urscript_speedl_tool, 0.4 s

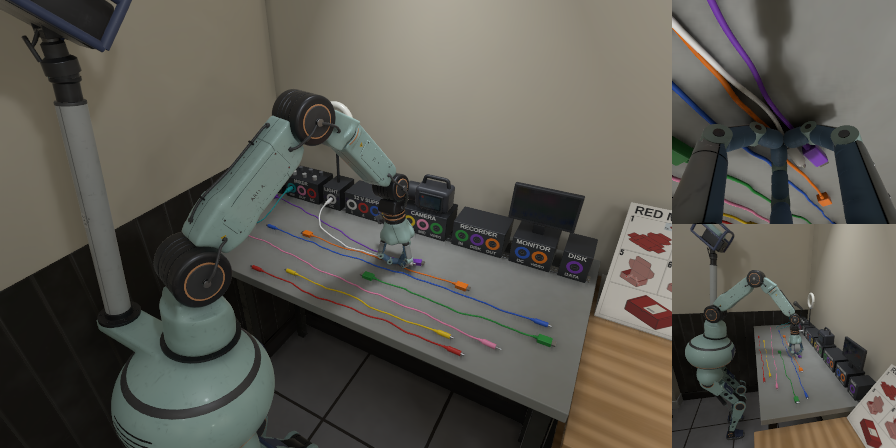R 156 786 988, 14 99 -7, 99 -14 -3, 2, tips 0 -10 128, 7 4 130, -8 -1 129. Base. Camera 786, -2 54 84, 100 4 0

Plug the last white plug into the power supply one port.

speedl(in_tool([-0.002, 0.003, -0.018, 0.00, 0.00, 0.00]), a=5)
rq_move(211)
set_thumb([0.000, 0.009, -0.005])
set_index([-0.006, -0.003, -0.004])
set_middle([0.008, -0.005, -0.006])
set_base([0.000, 0.000, 0.000])
